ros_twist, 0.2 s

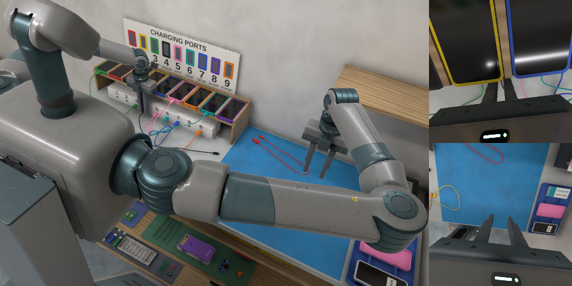R 499 -489 1098, 0 0 -100, -1 -100 0, 40. L 678 310 884, 1 0 -100, 0 -100 0, 15. Base. Camera -280 -502 1839, 66 31 -68, 47 -88 6

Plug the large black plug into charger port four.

right_twist: {linear: {x: 0.000, y: 0.000, z: 0.000}, angular: {x: 0.00, y: 0.00, z: 0.00}}
right_gripper: {position: 0.040}
left_twist: {linear: {x: -0.002, y: 0.000, z: 0.000}, angular: {x: 0.01, y: -0.01, z: 0.00}}
left_gripper: {position: 0.027}
cmd_vel: {linear: {x: 0.000, y: 0.000}, angular: {z: 0.00}}
